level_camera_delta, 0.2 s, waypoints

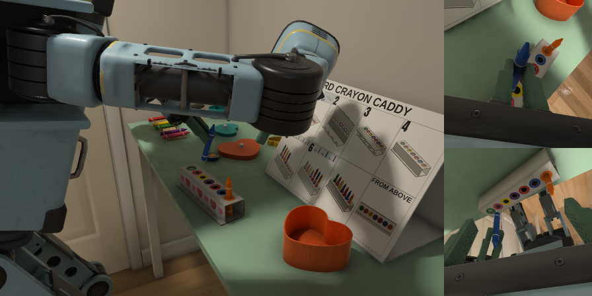R 73 307 772, -47 88 -5, 11 1 -99, 110. L -45 350 828, 63 64 -43, -46 -14 -88, 13. Base. Camera 500, -1 42 91, 100 2 0

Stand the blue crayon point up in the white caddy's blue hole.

R500501500500501499500 L511508452498508484497 B499500500
